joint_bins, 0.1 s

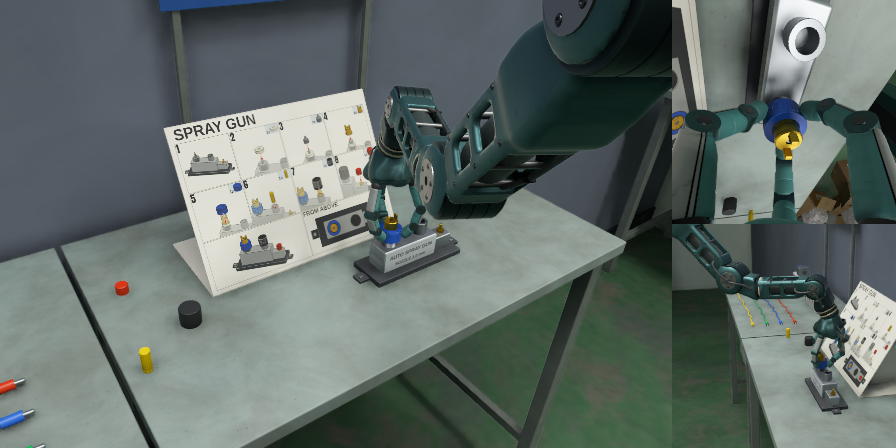R joints 43 36 59 5 -67 169, 458 -350 941, -17 11 -98, -82 53 21, 36, tips 0 -27 152, 23 13 152, -23 13 152. Torso joints 814. Base. Camera 0 394 1498, 52 -66 -54, -77 -64 4

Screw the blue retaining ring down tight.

128 128 128 128 128 127 37 128 124 130 132 131 130 124 131 130 128 128 128 128
